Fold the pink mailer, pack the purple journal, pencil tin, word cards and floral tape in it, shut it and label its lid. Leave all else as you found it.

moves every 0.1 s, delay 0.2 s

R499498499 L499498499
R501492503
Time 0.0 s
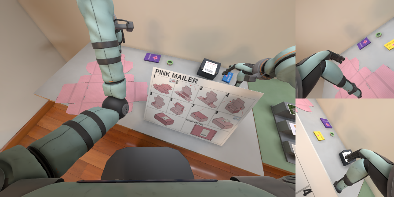C558 R588587324500600500499500600081t513490603i518589604m503590605e631565245 L471567354500600500501500400081t513510603i518411604m503410605e471583291 E500552

R503483510
R503472512
R502462509
R501454505e500471513
R500450503e500470511
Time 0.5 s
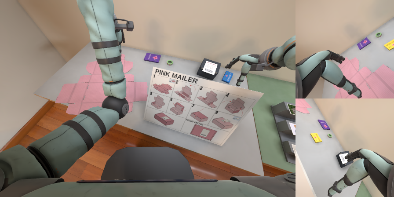C558 R589576329500600500499500600081t513490603i518589604m503590605e632557250 L471567354500600500501500400081t513510603i518411604m503410605e470583291 E500552

R500462501e499477508
R500483499
hold
R499499499
hold
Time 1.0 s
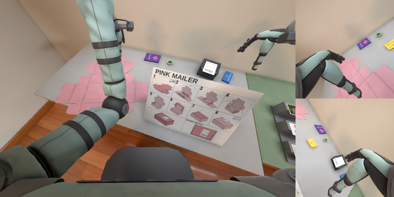C558 R590562330500600500499500600081t513490603i518589604m503590605e632547253 L471567354500600500501500400081t513510603i518411604m503410605e471583291 E500552

hold
Le495502502
Le488503504
Le484504505
Le484503505
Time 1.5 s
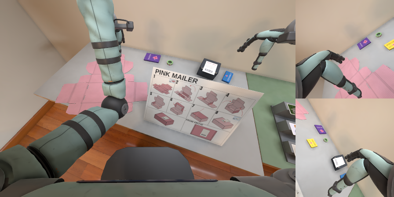C558 R590561330500600500499500600081t513490603i518589604m503590605e631547253 L471567354500600500501500400081t513510603i518411604m503410605e468583291 E500552

hold
hold
L499499498
hold
hold
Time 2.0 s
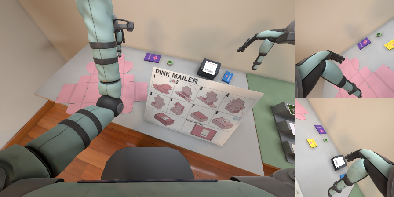C558 R590562330500600500499500600081t513490603i518589604m503590605e631547253 L471567354500600500501500400081t513510603i518411604m503410605e465584292 E500552

B500501500
B501505499
B502511498
B503519497
B505526496
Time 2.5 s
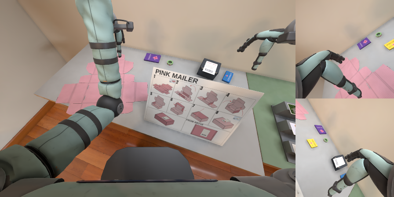C558 R589562330500600500499500600081t513490603i518589604m503590605e630547253 L471567354499600500501500400081t513510603i518411604m503410605e464584293 E500552

B506533495
B507539494
B508545493
B509550493
B510555492
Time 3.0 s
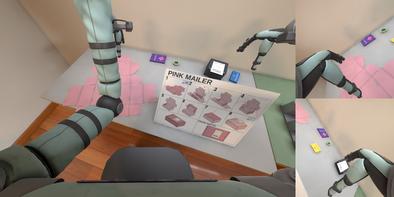C558 R589562330500600500499500600081t513490603i518589604m503590605e631547253 L471567354500600500501500400081t513510603i518411604m503410605e464584293 E500552

B511559491
B512563490
B512566490
B512567490
B513569490
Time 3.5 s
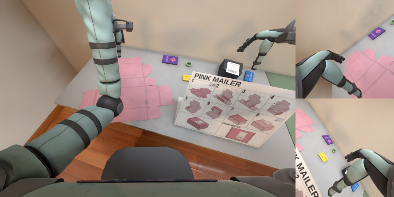C558 R589562330500600500499500600081t513490603i518589604m503590605e631547253 L471567354500600500501500400081t513510603i518411604m503410605e464584293 E500552

B513570489
B513570489
B512568490
B512567490
B512565490
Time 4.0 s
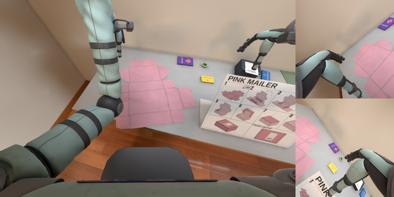C558 R590561330500600500499500600081t513490603i518589604m503590605e632547253 L471567354500600500501500400081t513510603i518411604m503410605e465584292 E500552

B512562490
B511557491
B510553492
B508548493
B507543494
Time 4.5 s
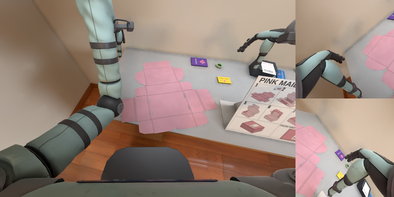C558 R590561330500600500499500600081t513490603i518589604m503590605e632547253 L472567354500600500501500400081t513510603i518411604m503410605e466584292 E500552

B507537494
B506531495
B504524497
B503516498
B502509498
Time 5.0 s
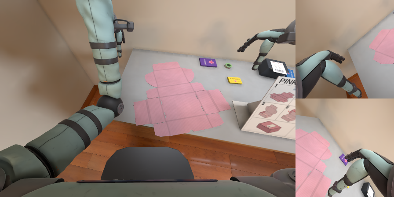C558 R590561330500600500499500600081t513490603i518589604m503590605e633547252 L472567354500600500501500400081t513510603i518411604m503410605e466584292 E500552

hold
hold
hold
hold
R497498499
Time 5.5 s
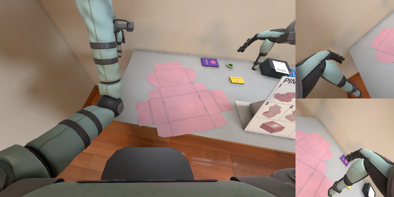C558 R590562330500600500499500600081t513490603i518589604m503590605e631547253 L471567354500600500501500400081t513510603i518411604m503410605e465584292 E500552

hold
hold
hold
hold
Lm500503500
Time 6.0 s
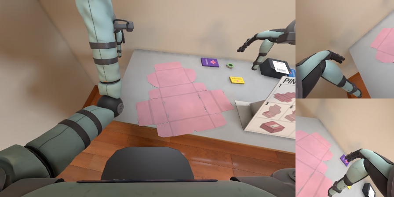C558 R590562330500600500499500600081t513490603i518589604m503590605e632547253 L471567354500600500501500400081t513510603i518411604m503410605e465584292 E500552

Li498500500m500520498
Li496500500m500543483
Li496500500m501547463
Li497500500m502530463
Lm501512476
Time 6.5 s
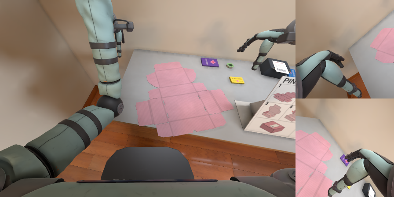C558 R590562330500600500499500600081t513490603i518589604m503590605e631547253 L471567354500600500501500400067t513510603i515411604m504452589e465584292 E500552

hold
Lm500501495
hold
Rm500497500
Ri498500500m500480498
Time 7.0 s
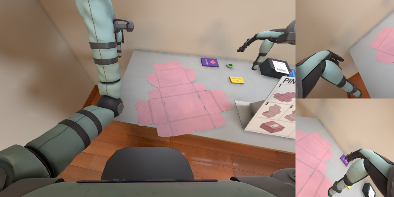C558 R590562330500600500499500600081t513490603i518589604m503590605e631547253 L471567354500600500501500400061t513511603i513411604m505463563e465584292 E500552

Ri496500500m501457483
Ri495500500m502453463
Rm501470463
Rm501488476
hold
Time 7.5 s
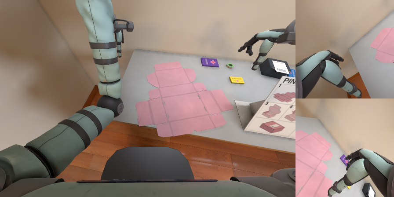C558 R590562330500600500499500600062t513490603i513588604m505539574e631547253 L471567354500600500501500400061t513511603i513411604m505463563e465584292 E500552

Rm500499495
hold
L500500499501501500500
L504504500502504501500
L511512501504509502500
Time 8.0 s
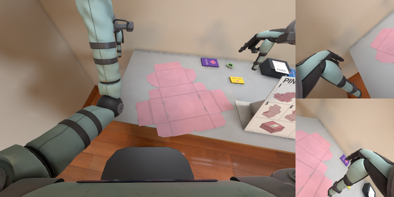C558 R590562330500600500499500600060t513490603i513587604m505537563e631547253 L471567354500600500500500400061t513511603i513411604m505463563e464585292 E500552

L519525499505515503500e463521497
L527543493504521503500e452526492
L531563483500526504500e447529485
L530579469494527503500e446527479
L524586457490526501500e448523476
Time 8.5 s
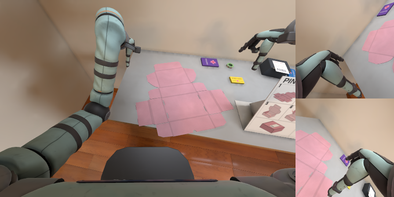C558 R590562330500600500499500600060t513490603i513587604m505537563e631547253 L483587352493600507469505405061t513511603i513411604m505463563e444596288 E500552

L516582451488523500500e454518475
L508565455488517499500e466512479
L503540469491510499500e479506487
L501516486e491502495
L499503496
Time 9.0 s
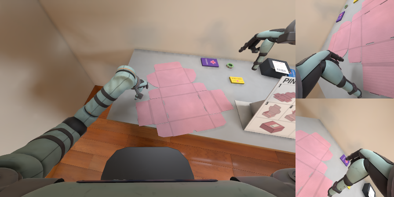C558 R590561330500600500499500600060t513490603i513587604m505537563e632547253 L492624330491599492438488422061t513511603i513411604m505463563e424605277 E500552

L499499499
hold
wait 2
L499498498
L499497498
hold
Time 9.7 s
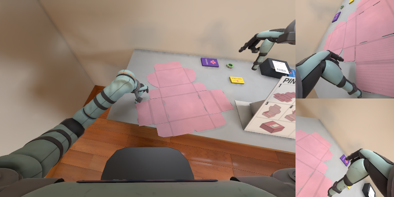C558 R590562330500600500499500600060t513490603i513587604m505537563e632547253 L492625329492599491438488423061t513511603i513411604m505463563e423605277 E500552

hold
hold
R504517490499502500500
R510535481498503500500e506523475
R513541476498504500500e503531474 L499498498
R513541476498504500500e501533473
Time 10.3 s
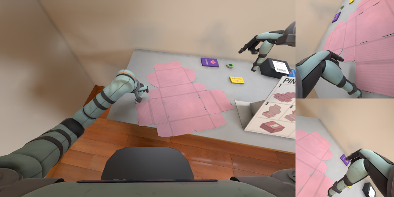C558 R592569326500600498502502600060t513490603i513587604m505537563e633552247 L492625329492599491438488423061t513511603i513411604m505463563e423605277 E500552

R513541477497504500500e499533472
R512541477497504499500e496533472
R512541477497504499500e493533472
R512541478497504500500e490532472
R512541478497504500500e488530471
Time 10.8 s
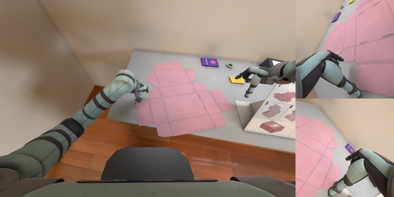C558 R599591315499600495509505599060t513490603i513587604m505537563e631571231 L491625329492599491438488423061t513511603i513411604m505463563e423605277 E500552

R511541478498504500500e485529471
R511542480498504500500e483528472
R511543481498503500500e481525474
R510543482498503499500e480523475
R509540483498503499500e481520479
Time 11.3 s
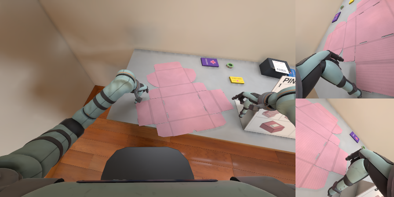C558 R606615304497600490516510598060t513490603i513587604m505537563e623587215 L491625329492599491438488423061t513511603i513411604m505463563e423605277 E500552

R505524489
hold
R499499499
hold
R499500499 L499501499
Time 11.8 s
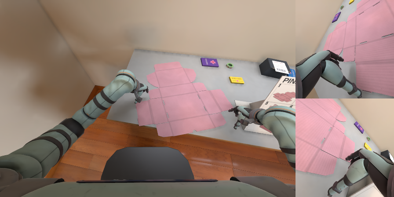C558 R609629299498599488519512597060t513490603i513587604m505537563e617592208 L491625329492599491438488423061t513511603i513411604m505463563e423605277 E500552

R499512500500501500500 L500511499
R499524500 L501521499500501499500
R499526500 L501525499
R498520500 L500525498
R498510500 L500521498
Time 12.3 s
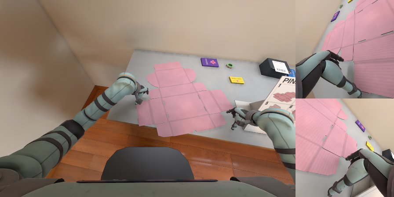C558 R609637299497599488520512597060t513490603i513587604m505537563e614596208 L492632329492599490437488423061t513511603i513411604m505463563e423607274 E500552

R498502500 L501516498
R495499502 L502508496
R490499504i501502499 L502501494
R488499503500498500500i501503499 L497498497
R488499500500496500500 L491499501
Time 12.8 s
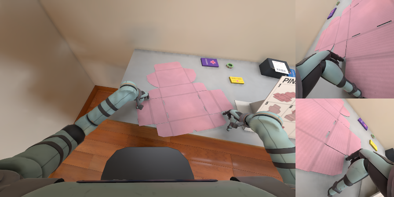C558 R608641300498599488520512597060t513490603i512587604m505537563e612599209 L493641328492599491437488424061t513511603i513411604m505463563e424610271 E500552

R486498499500494500500i502503499 L485499504
R482498498499492500500 L481499505500501500500
R478499498499491500500i502502499e498503503 L477499506
R476499498500490501500e497504503 L474498507500501500500
R472499498500488501500 L471499508500502500500
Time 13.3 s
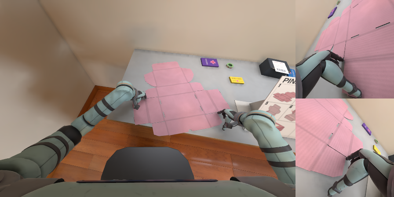C558 R600641300499599488510512599060t513490603i513588604m505537563e611600210 L486641330493599491436488424061t513511603i513411604m505463563e417608270 E500552

R470499498500487500500i502504499 L468499510
R469499499500487500500 L467499510500501500500
R469499499500487500500 L467499509500501500500
R469499499499487501500 L467499509500502500500
R469498500499487501500 L468499509
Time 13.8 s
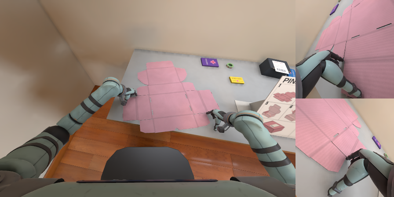C558 R585641300502599488487512599062t513489603i513590603m505537563e611601213 L470641335493599491434488425061t513511603i512411604m505463563e407604269 E500552

R469498500500487500500e496507513 L468499509500501500500
R469499500500487500500e494508513 L468499509
R470499500500487501500i501501500e495506514 L470499509500502500500
R472499500500488501500e496506515 L471499508
R473499501500488500500e495506516 L472499508i501499500
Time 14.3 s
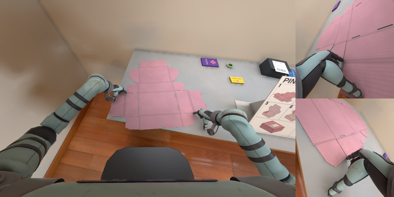C558 R567641300505599489462512592061t513489603i513590604m505537563e609605220 L451641341493599491432488428061t513511603i512411604m505463563e399600267 E500552

R474499501500489500500e495506517 L474499508500501501500
R477499501500491501500e495505515 L477499507
R481499500500492501500e495505513 L481499505500501500500i502500500
R486499500500494500500e496503510 L486499503
R491497499499496500500i502502499e498501508 L491497502
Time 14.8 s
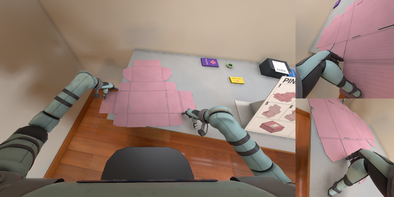C558 R555641301506599490447512584061t513489603i512588604m505537563e607607228 L438641345492599491431488429061t513511603i512411604m505463563e395596267 E500552

R499488497e504497505 L496487502
R503480496500498500500 L499477501500501500500t500497501i500505502
R495479502501495500500i499500500 L505478490502503499500t500492501i499505502
R482482511501492501500 L511484478503504497500t500490498e492504484
R470488519501488501500 L516492467504505494500t500488492i499501500
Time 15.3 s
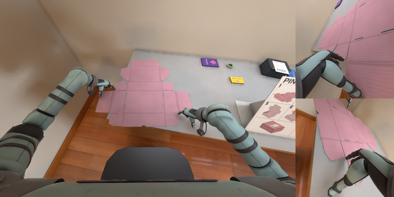C558 R551634300507599491440512579062t513489603i514590603m505537563e608606232 L436634345493599493429490430057t513508604i514414605m505463563e392593267 E500552

R463493524501485502500 L519497460506506493500t500488488
R460495525502484502500e476506542 L520497458506507493500t500490489
R460495525502484502500e472505540 L521496458506508492500t500495499i500505501
R460495525502484503500e472501539 L522496459506508491500t500491502i500519501m501500498
R460495525502484503500e471498538 L523497459505508491500t500498497i500500498m501500500
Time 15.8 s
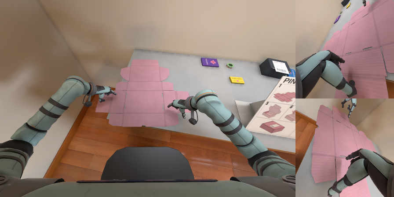C558 R534631312507600495422509562061t513489603i513589603m505537563e598608255 L445632327503600502422504437038t513491593i513418606m505463562e387599249 E500552

R460496525502483503500e469497536 L524497459505509491500t500501495i500499490
R461497525501483503500e467495534 L524498460506509490500i500496488m500500501
R461498526501484503500 L524500461505509490500t500501498i500504485
R460499526502484503500 L525503462505509489500t500494499i500507498
R461501525502484503500 L527508464505509489500t501484497i501515502m500500497e514510467
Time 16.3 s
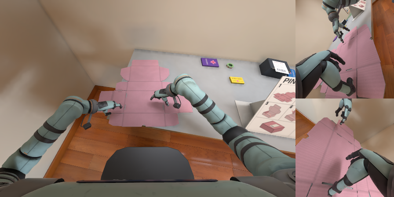C558 R512630326504600498406504535061t513489603i513589603m505537563e581605275 L458631305521597512416524452032t513490591i513428598m506463562e389604229 E500552

R461504525501484503500 L525511469505509490500t500501500i500501497m499500500e516510471
R461507525501484503500 L516507481503506493500t500497500i501504496m500500499
R464508523501486502500e461477525 L506502493t501492498i502510493m500500498
R478505515501492502500e478482517 Lt500504500i500498498m500500501
Lt500508501i499493499
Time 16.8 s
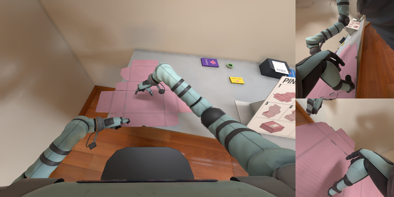C558 R490633341500600499400500505061t513489603i513589603m505537563e559596291 L470635291538591515416541466020t513483590i514437593m505463561e394608217 E500552

hold
R502498498501500500500
hold
hold
R501499499
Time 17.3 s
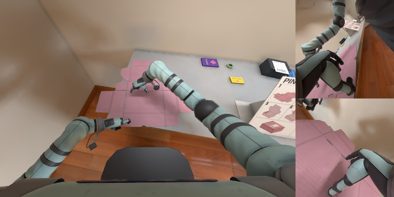C558 R486633343499600500400499500061t513489603i513589603m505537563e558594292 L470635291538591515415541466028t513488591i513432591m505463562e394608217 E500552

R502498499 L501499500
hold
hold
L501499499
hold
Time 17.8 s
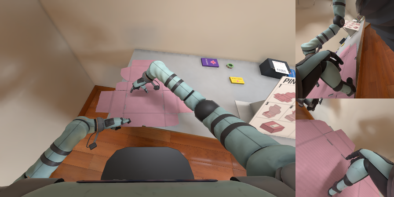C558 R486633343499600500400499500061t513489603i513589603m505537563e558594292 L470635291538591515415541466028t513488591i513432591m505463562e394608217 E500552

R500504499 L502505499
R498514498 L504515499
R498518498 L505520499
R500516499 L505520500
R500513500 L505516503
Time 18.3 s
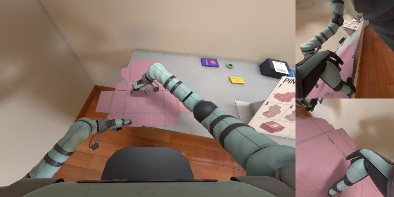C558 R486639343499600500400499500061t513489603i513589603m505537563e556595291 L472641291538591515415541466028t513488591i513432591m505463562e397609217 E500552

R500511499 L505509508
R501508499 L504501509
R502508499 L502492507
Rt501503501 L501482508500501498500e498500508
Ri501499500 L500474510502501495500t499500500
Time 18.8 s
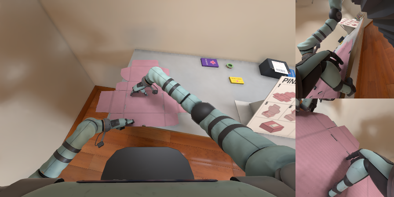C558 R485642344499600501400499500064t512487602i512589603m505537563e555596291 L473644295538591515415541466029t514489591i513432591m505463562e399611221 E500552

Rt502504501 L500470515503503493500t498500499
Rt502505502 L501469520502506494500
L503472525501509496500t495499499
Rt503506503 L504478528501514497500t493498499
Ri503499501 L504485530501517498500t493498499
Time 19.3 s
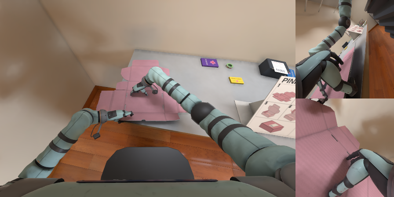C558 R485642344499600501400499500064t511487602i511589603m505537563e555596291 L474630303548587514417550474030t517490591i513432591m505463562e395609233 E500552

Rt504507502i503497501 L503493532500519499500t493498499
Rt504508503i503495502 L503499533500517499500t495498499
Ri503493502 L504504533500511499500
Rt503509503i502492503 L503505526500507499500
Rt503509503i502490503 L502503513
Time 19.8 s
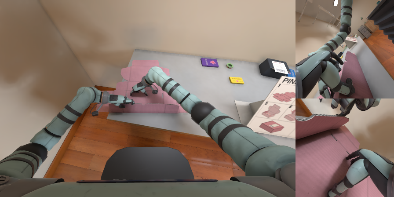C558 R485642344499600501400499500064t513487602i513590603m505537563e555596291 L475627319552586501414552498029t512489590i513432591m505463562e398605258 E500552

Ri502489503 L500495496501501502500t498500500
Rt503509503i502488503 L497486480501500506500
Rt503510503i502487503 L493480476501500509500t500501500
Ri501486503 L487479482501501511500e478483497
Ri502486503 L483487501502501510500
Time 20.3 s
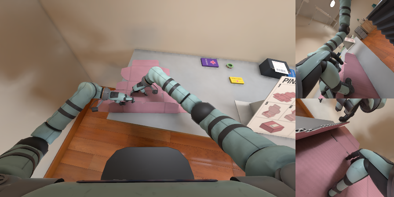C558 R485642344498600501400498500062t512487602i513588604m505537563e555596291 L474623315545589501411545500028t511488590i513432591m505463562e393601258 E500552

Rt504511503 L481500525503500506500t501501500
L480509541505500503500t502501500
Rt504512504 L480511545506500502500
Rt504513504 L481511545506500502500
L481512545506500502500
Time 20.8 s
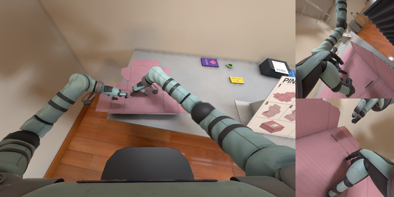C558 R485642344498600501400498500063t513487602i513587604m505537563e555596290 L463624328536593507407535503029t512489590i513432591m505463562e393596265 E500552

Rt503513504 L481514544506499502500
Rt503514504 L481517544507499502500
L481521543507499502500
Ri501486503 L482524541506499503500
L487519530505499503500
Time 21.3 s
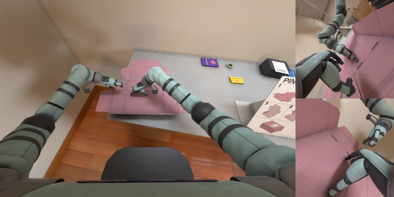C558 R485642344498600501400498500062t513488603i513587604m505537563e555596290 L452633353534593517406533507029t513489590i513432591m505463562e404593279 E500552

Rt504515504 L495509513
hold
Ri501486503
L500500500500500500500
Rt504515504
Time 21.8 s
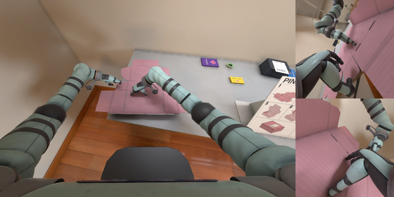C558 R485642344499600501400499500061t513488603i513588604m505537563e555596290 L448638361531593521405531508029t513489590i513432591m505463562e410591286 E500552

L501499500
Rt504516504
hold
hold
hold
Rt504516504
hold
hold
hold
Rt504517504
Ri501486503
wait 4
Rt504517503
hold
hold
